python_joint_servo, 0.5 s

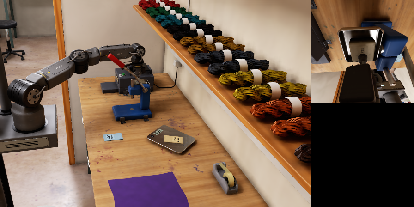R joints -44 77 -72 35 65 88 -2, 666 288 181, 5 -3 -100, 22 -98 4, 40. Torso joints 594. Base. Camera 249 -1401 988, 26 84 -48, 96 -27 5
arm.servo_j([-0.760, 1.347, -1.250, 0.618, 1.143, 1.532, -0.039])
arm.gripper.move(0.040)
torso.move(0.594)
base.move(0.000, 0.000, 0.000)

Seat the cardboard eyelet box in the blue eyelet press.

arm.servo_j([-0.866, 1.257, -1.281, 0.819, 1.153, 1.442, -0.099])
